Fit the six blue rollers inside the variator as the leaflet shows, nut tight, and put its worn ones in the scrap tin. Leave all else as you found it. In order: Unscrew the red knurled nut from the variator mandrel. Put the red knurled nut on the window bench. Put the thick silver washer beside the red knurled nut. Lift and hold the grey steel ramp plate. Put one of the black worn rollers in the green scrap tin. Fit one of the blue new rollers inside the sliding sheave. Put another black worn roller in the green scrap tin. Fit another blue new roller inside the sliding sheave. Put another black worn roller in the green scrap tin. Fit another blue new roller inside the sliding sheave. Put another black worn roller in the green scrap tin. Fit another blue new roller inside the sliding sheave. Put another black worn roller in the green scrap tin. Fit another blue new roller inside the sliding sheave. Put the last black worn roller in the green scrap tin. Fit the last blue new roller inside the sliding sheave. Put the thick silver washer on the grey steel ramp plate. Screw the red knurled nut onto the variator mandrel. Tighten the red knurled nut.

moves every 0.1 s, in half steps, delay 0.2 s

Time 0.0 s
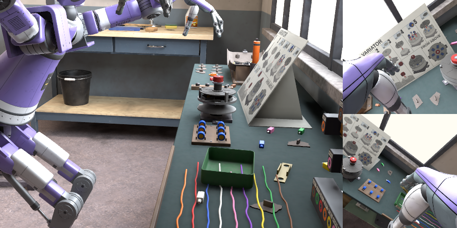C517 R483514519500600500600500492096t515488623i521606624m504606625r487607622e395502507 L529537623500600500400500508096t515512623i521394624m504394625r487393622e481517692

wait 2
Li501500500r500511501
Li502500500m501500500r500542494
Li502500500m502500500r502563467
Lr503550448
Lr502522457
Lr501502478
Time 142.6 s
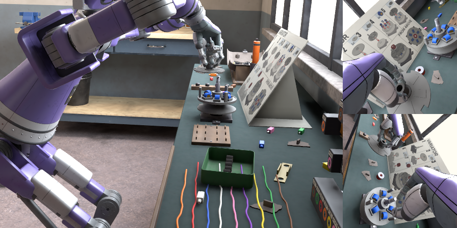C517 R529552570515598488565500576010t515529625i515565625m507543574r490540566e486509484 L538565635500600500418500557016t514470624i523439625m506439625r490457555e469542699

R475490395507514508500e428540430 L501462410
R475490395507514508500 L501468406500498500500
R476492393507516510500 L502476403
R475490395507514508500 L501484406
R476490401507514508500 L501492406499500498500
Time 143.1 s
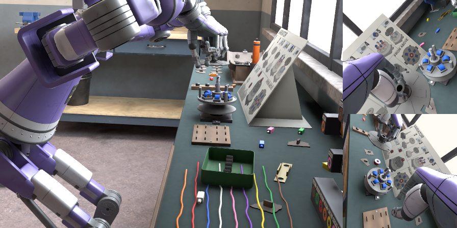C517 R523549543507600493574499568010t515529625i515565625m507543574r490540566e468519465 L538555611500600500417500556016t514470624i523439625m506439625r490457555e490540686

R478490409506512506500 L501496402
R484492433505510504500 L501500406499498498500e549486428
R491496459504506503500 L502504412
R497498481 L500510434
R499498489 L500520462
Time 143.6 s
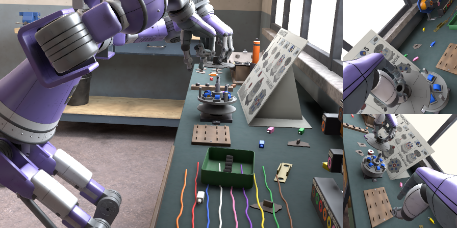C517 R517547519501600499581500559010t515529625i515565625m507543574r490540566e449527456 L539553586501600500416501555016t514470624i523439625m506439625r490457555e506538667

R499500494 L500520487
L501510497
hold
L500498500
hold
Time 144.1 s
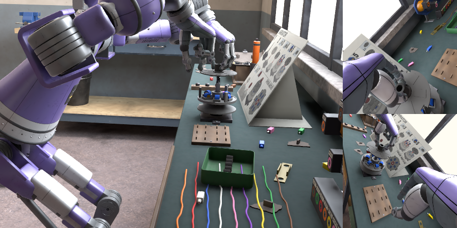C517 R516547516500600500582500558010t515529625i515565625m507543574r490540566e446528455 L539557577501600500416501554016t514470624i523439625m506439625r490457555e510539660

L500500500
R498500501500502500500 L500504500500504500500
L500512500500506500500
R500498500 L498520501
L498526501
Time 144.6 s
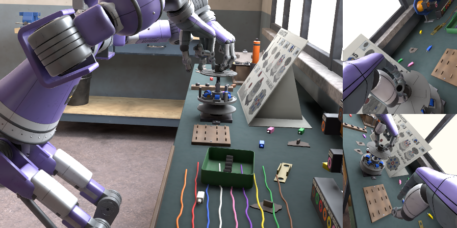C517 R516547516500600500582500557010t515529625i515565625m507543574r490540566e447528455 L539558577501600500417501555016t514470624i523439625m506439625r490457555e510539660

R500500500 L500530500
L500532500
L500532500t503482494m500510495
L500528500
L500524500
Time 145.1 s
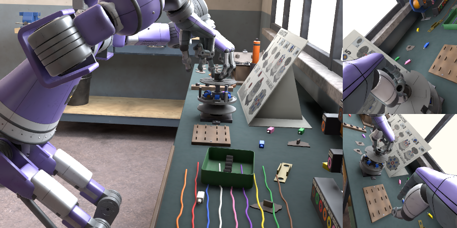C517 R516547516500600500582500557010t515529625i515565625m507543574r490540566e447528455 L539565577501600500418501557016t514470624i523439625m506439625r490457555e509544661

L500520500
L498516501
L498512501
hold
L500500500
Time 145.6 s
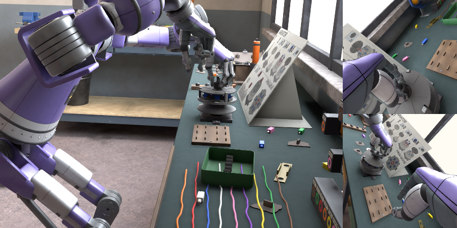C517 R516547516500600500582500557010t515529625i515565625m507543574r490540566e447528455 L539572577501600500418501557016t515470624i523439625m506440625r490457555e508547662

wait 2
L500500500t500490497i499505498m500505498
Lt500499500i500501500m500501500
Lt500501500i500499500m500499500
Lt500501500i500498500m500498500
Lt500502500i500498500m500498500
Lt500502500i500497500m500497500
Lt500508500i500491500m500490500r500502504
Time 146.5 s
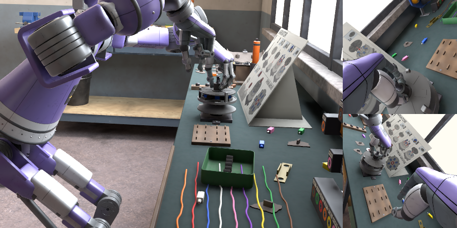C517 R516547516500600500582500557010t515529625i515565625m507543574r490540566e447528455 L539572577501600499418501557020t515473625i524437626m506438625r490457555e508548663

Lt500512500i500486500m500486500r500503506
Lt500508500i500489500r500502508
Lt500504500
Lr500500504
hold
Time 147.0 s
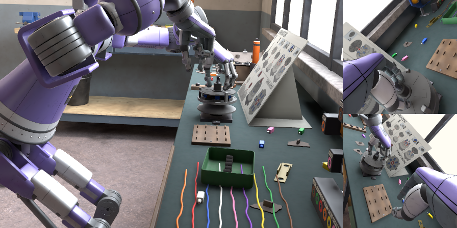C517 R516547516500600500582500557010t515529625i515565625m507543574r490540566e447528455 L539572577501600499418501557045t515483625i524423626m506423625r490460563e508548663

hold
Lr500500501
L500488500
L500466500e504474495
L501444502
L502432508
L507442530
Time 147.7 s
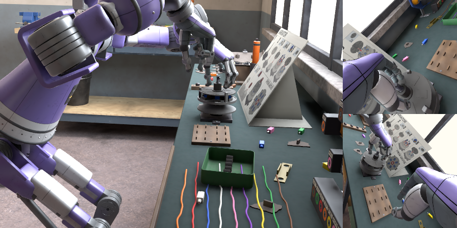C517 R516547516500600500582500557010t515529625i515565625m507543574r490540566e447528455 L539570577501600499418501557046t515484625i524423626m506423625r490460566e509546662

L520462566
L529484596501500502500
L532496608
L531512606e445508571
L530532602e442514566
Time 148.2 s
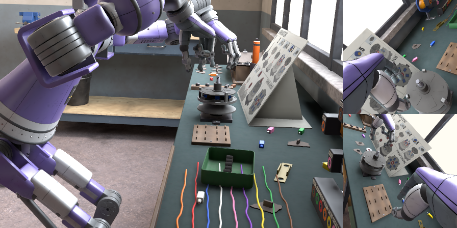C517 R516547516500600500582500557010t515529625i515565625m507543574r490540566e446528455 L543558589501600500418501557046t515484625i524423626m506423625r490460566e505541670

L523560581501502502500e447524554
L517588552
L509604525
L502602508
L498578501
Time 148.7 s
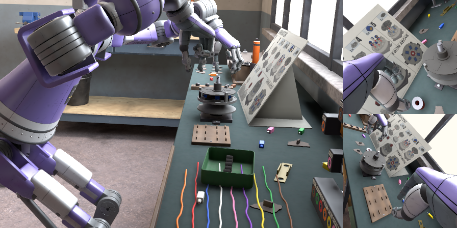C517 R516547516500600500582500557010t515529625i515565625m507543574r490540566e446528455 L549569611500600500418500558046t515484625i524423626m506423625r490460566e491546685

L499548498
L500520500
hold
hold
hold
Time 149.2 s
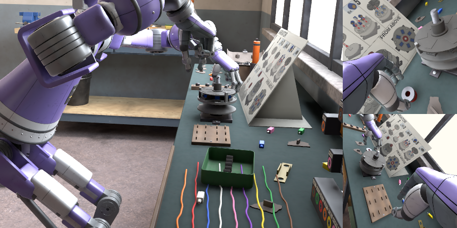C517 R516547516500600500582500557010t515529625i515565625m507543574r490540566e446528455 L549586612500600500418500558046t515484625i524423626m506423625r490460566e488553687

L502514499
L502528499
L500532500
L501528502
L501522502
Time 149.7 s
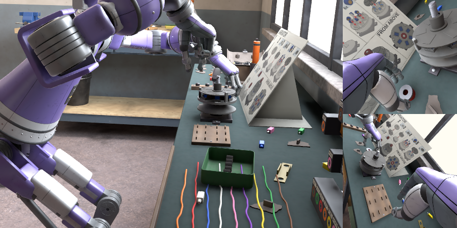C517 R516547516500600500582500557010t515529625i515565625m507543574r490540566e446528455 L550590612500600500418500558046t515484625i524423626m506423625r490460566e487554687

L500516500
L500510500
hold
hold
hold
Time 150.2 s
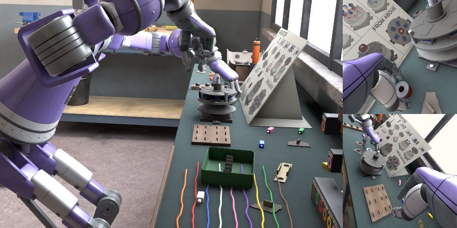C517 R516547516500600500582500557010t515529625i515565625m507543574r490540566e446528455 L550594613500600500418500558046t515484625i524423626m506423625r490460566e486556687

Lt500495500i500505500m500505500
hold
Lt500495500i500506500m500505500
Lt500495500i500506500m500505500
Lt500495500i500506500m500505500
Lt500495500i500506500m500505500
Lt500500499i500501500m500505500
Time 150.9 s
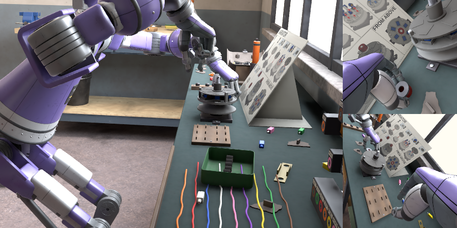C517 R516547516500600500582500557010t515529625i515565625m507543574r490540566e446528455 L550594613500600500418500558036t515479625i524429626m506428625r490460566e486556687

Lt500496499i500502499m500501499
Lt501490498i499504499m500503499r500500498
Lt501486497i499506498m500504498r500500497
L500490500r500500497
L500474500i499507499m500506498r500500497
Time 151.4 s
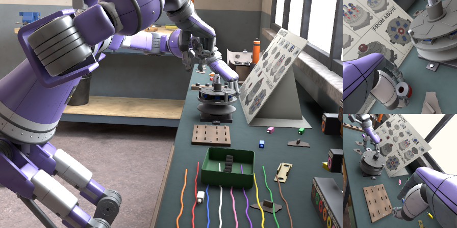C517 R516547516500600500582500557010t515529625i515565625m507543574r490540566e446528455 L550594613500600500418500558029t515476624i524433626m506432625r490460566e486556687

L500450500i499507499r500500497e507476501
L499422498r500500497e510466501
L500402500
L499394498t501488498i499507498r500499497
L496396489t501487497
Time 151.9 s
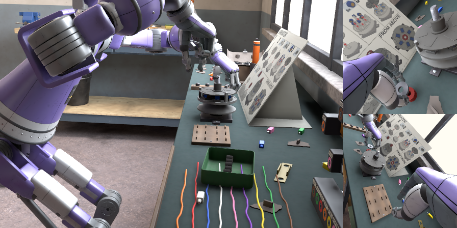C517 R516547516500600500582500557010t515529625i515565625m507543574r490540566e447528455 L550584613500600500418500558028t515475624i524433626m506432625r490460560e488551687

L489406467m500506498r500499498
L484430441r500499498
L477462419e547476452
L472484406
L472496406
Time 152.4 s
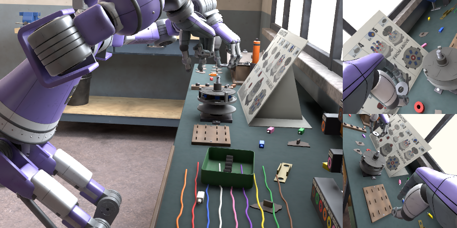C517 R516547516500600500582500557010t515529625i515565625m507543574r490540566e447528455 L548560606500600500418500557027t515475624i524433626m506432625r490458557e496543681

L472502406
L474504410
L481512431
L487522459
L494522485
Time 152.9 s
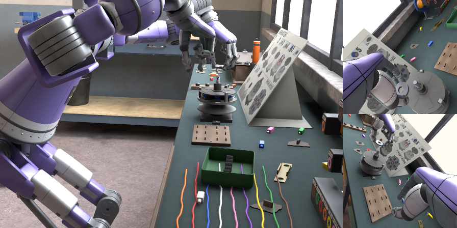C517 R516547516500600500582500557010t515529625i515565625m507543574r490540566e447528455 L541558582500600500418500557027t515475624i524433626m506432625r490458556e508540665

L498512496
L500504500
hold
hold
L502502499
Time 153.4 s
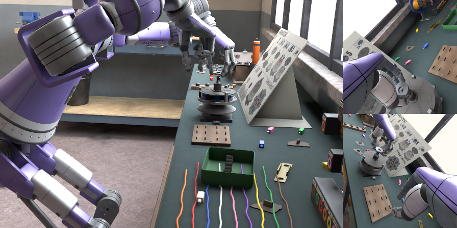C517 R516547516500600500582500557010t515529625i515565625m507543574r490540566e446528455 L539562577500600500418500557027t515475624i524433626m506432625r490458556e510542661

L501508497
L501514497
L499518498
L500520500
L500522500
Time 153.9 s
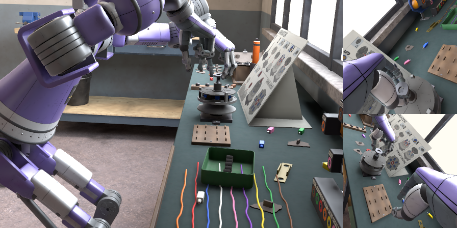C517 R516547516500600500582500557010t515529625i515565625m507543574r490540566e446528455 L539564577500600500418500558027t515475624i524433626m506432625r490458556e510543661

L501522502e496506509
L501518502
L500510500
hold
hold
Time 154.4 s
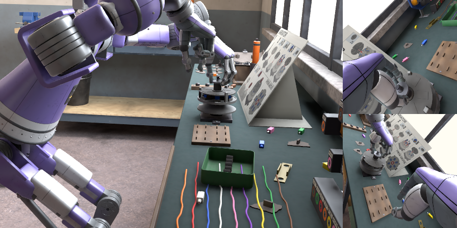C517 R516547516500600500582500557010t515529625i515565625m507543574r490540566e446528455 L539569577500600500418500558027t515475624i524433626m506432625r490458556e509545662

Lt500493499i500503499m500503499
Lt500501500i500500501m500501500
Li500499500m500499500
Lt500501500i500498500m500498500
Lt500501500m500497500
Lt500502500i500497500m500497500
Lt500507500i500492500m500493500r500501504
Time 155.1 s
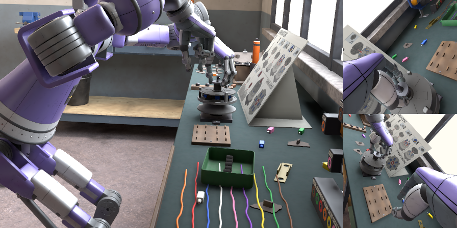C517 R516547516500600500582500557010t515529625i515565625m507543574r490540566e447528455 L539569577500600500418500558032t515477625i524431626m506431625r490458556e509545662

Lt500505500r500501505
Lr500501505
Lm500499500r500501506
hold
hold
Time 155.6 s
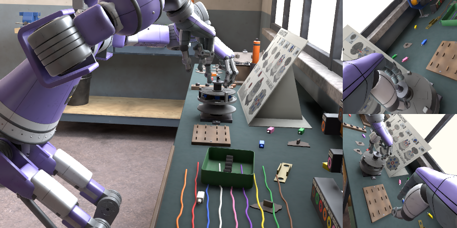C517 R516547516500600500582500557010t515529625i515565625m507543574r490540566e447528455 L539569577500600500418500558044t515483624i524423626m506423626r490459561e509545662

L500488500r500500501
L500468500r500500501
L503450510
L507444526
L516456555
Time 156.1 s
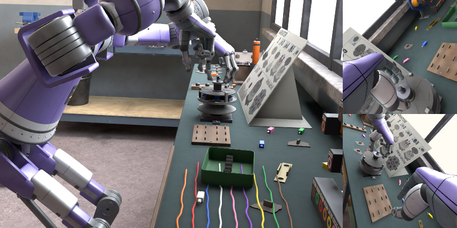C517 R516547516500600500582500557010t515529625i515565625m507543574r490540566e447528455 L539565577500600500418500558045t515483624i524423626m506423626r490460566e509544661

L525476584
L530494602
L531506606e445506575
L529524600
L525548587
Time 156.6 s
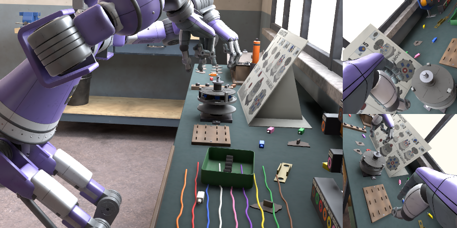C517 R516547516500600500582500557010t515529625i515565625m507543574r490540566e446528455 L544558595500600500418500558045t515483624i524423626m506423626r490460566e503541672

L517576561
L511596533
L505604513
L502596504
L500570500
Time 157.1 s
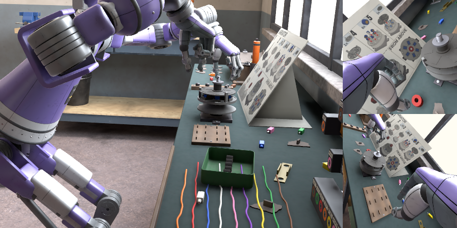C517 R516547516500600500582500557010t515529625i515565625m507543574r490540566e446528455 L549575612500600500418500558045t515483624i524423626m506423626r490460566e491547685

L499542498
L500518500
L500506500
hold
hold
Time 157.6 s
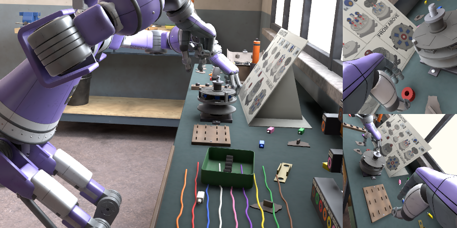C517 R516547516500600500582500557010t515529625i515565625m507543574r490540566e446528455 L549588612500600500418500558045t515483624i524423626m506423626r490460566e487554687

L500514500
L500530500e495506503
L498534501499498498500e493504504
L500528500
L500522500500500500500
L500518500
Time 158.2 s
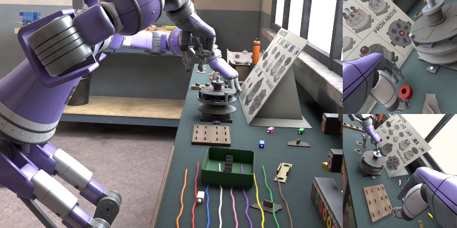C517 R516547516500600500582500557010t515529625i515565625m507543574r490540566e447528455 L549593612500600500418500557045t515483624i524423626m506423626r490460566e486555687

hold
hold
hold
L500500500t500495500i500506500m500506500
hold
Lt500495500i500507500m500506500
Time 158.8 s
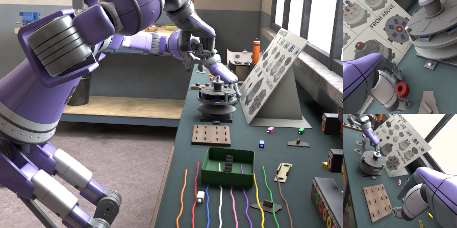C517 R516547516500600500582500557010t515529625i515565625m507543574r490540566e446528455 L549596612500600500418500557045t515483624i524423626m506423626r490460566e486556687

Lt500495500i500507500m500506500
Lt500496500i500507500m500506500
Lt500496500i499507500m500506500
Lt500495500i499507500m500506500
Lt500499499i500503499m500501499
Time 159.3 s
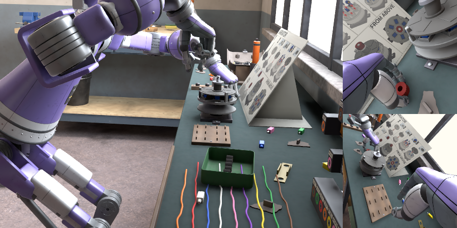C517 R516547516500600500582500557010t515529625i515565625m507543574r490540566e446528455 L549596612500600500418500557027t515476625i524434626m506433626r490460566e486556687

Lt501492498i499504498m500503498r500500499
Lt501484496i499506497m500505497r500500497
Lt502481495i499508497m500508497
Lr500500497
L500490500500498500500i499509497r500500497
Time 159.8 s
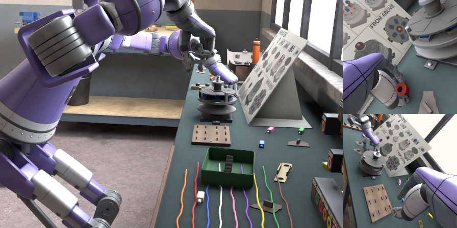C517 R516547516500600500582500557010t515529625i515565625m507543574r490540566e446528455 L549596612500600500418500557023t515475624i524437625m506436625r490460565e486556687

L500474500500492500500i498509498
L500446500500480500500r500500497
L500416500500466500500
L499396498500454500500r500499497
L500388500500448500500
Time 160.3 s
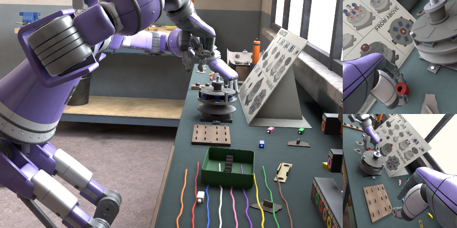C517 R516547516500600500582500557010t515529625i515565625m507543574r490540566e446528455 L549591612500600500414500552022t515474624i524437626m507436625r490460560e487554687

L497390490500444500500e550450462
L494392476500438500500r500499498
L487416450501438502500e571436418
L479448423501440502500e568424404
L472476406503444501500e560416392
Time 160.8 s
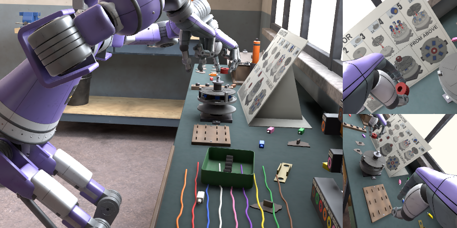C517 R516547516500600500582500557010t515529625i515565625m507543574r490540566e447528455 L549566611500600499401501513022t515474624i524437626m507436625r490459557e498543678

L471492400502448499500e550420386
L471502402500450500500e534426383
L472504406500452500500e520424382
L479508427500462500500e507438408
L488520457500480500500e499462448
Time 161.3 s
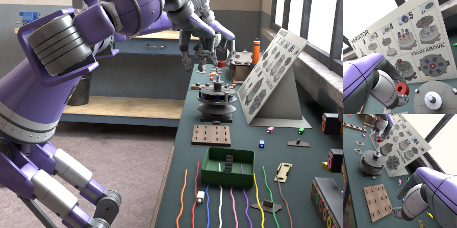C517 R516547516500600500582500557010t515529625i515565625m507543574r490540566e446528455 L542557587500600500409500458022t515474624i524437626m507436625r490458556e512524650

L496524484498492501500e497480481
hold
hold
L500500500
hold
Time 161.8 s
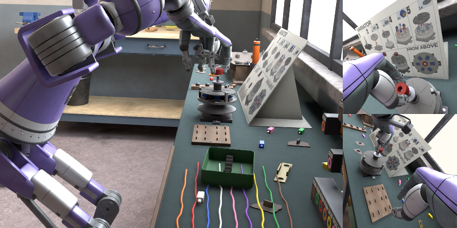C517 R516547516501600500582500557010t515529625i515565625m507543574r490540566e446528455 L539560577500600500418500442022t515474624i524437626m507436625r490458556e513514637

L500502500
L501504497e497492499
L503506496e495486496
L501508497e495486496
L500510500e496488500
L500512500e496488500
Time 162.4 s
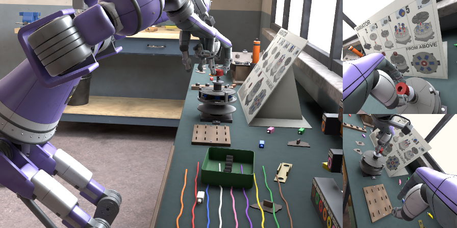C517 R516547516500600500582500557010t515529625i515565625m507543574r490540566e447528455 L539561577500600500418500443022t515474624i524437626m507436625r490458556e512513637

L500512500e497492499
L500514500e498494496
L499510498e498494496
Le498496501
hold
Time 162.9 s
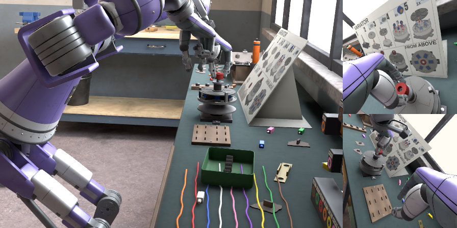C517 R516547516500600500582500557010t515529625i515565625m507543574r490540566e447528455 L539564577500600500418500442022t515473624i524437626m507436625r490458556e511510637

hold
hold
L497502499500524500500
L499502498500548500500
L499502498500566500500
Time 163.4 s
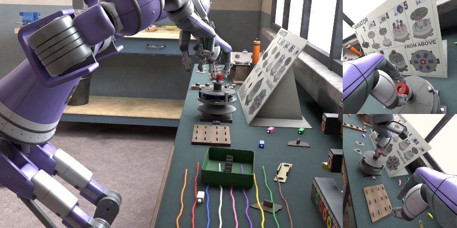C517 R516547516500600500582500557010t515529625i515565625m507543574r490540566e447528455 L539565577500600500418500443022t515473624i524437626m507435625r490458556e511510637

L497502499500576500500e487510564
L496502497500578500500
L497500499500574500500
L499500498498548501500
L499500498498520501500
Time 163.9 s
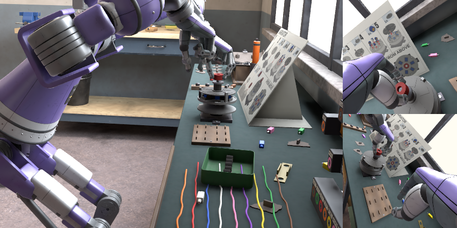C517 R516547516500600500582500557010t515529625i515565625m507543574r490540566e446528455 L539565577501600500400501501022t515473624i524437626m507435625r490458556e509512651

hold
hold
L484500488t501492498i499505498m499505498
L471500480t501500500i500500501m500501500
L459500475t501502500i500499500m500501500
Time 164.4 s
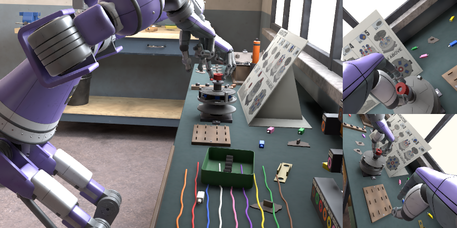C517 R516547516500600500582500557010t515529625i515565625m507543574r490540566e446528455 L539565577500600500401500515022t515473624i524437626m507435625r490458556e507514656

L455500479t500505501i500498500m501505499e502484478
L454502491t500505500i500497499m500508497
L459502504t500504500i500497500m499509497
L467502518t500509500i500489500m498500497r500501504
L476500527t500513501i500484500m498491498r500501505
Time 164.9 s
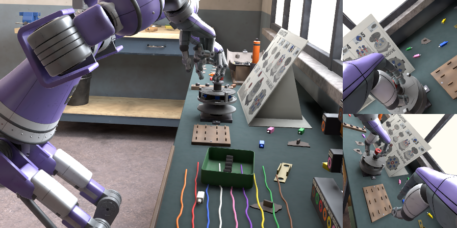C517 R516547516500600500582500557010t515529625i515565625m507543574r490540566e446528455 L530564572501600499401501516029t516475624i524435626m508427627r490458556e508512652

L485502535t500513500i500485499m498487498r500501505
L495504541t500507500m498487499r500501506
L510504543m497487501r500501505
L518504538i500499500m497487502
L523506531m497488502r500500502
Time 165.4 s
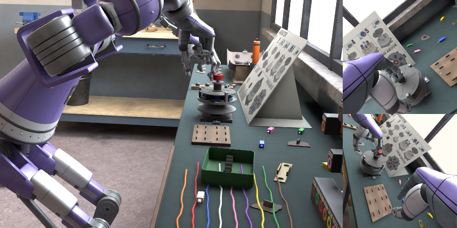C517 R516547516501600500582500557010t515529625i515565625m507543574r490540566e446528455 L524564578501600499401501517055t515490624i524417625m507422623r490460563e506512658

L529506523
L533504514i500491501m501504501
L533504502i500487501m502507501e501500497
L529504486i501484501
L524504473i502481501m501503500
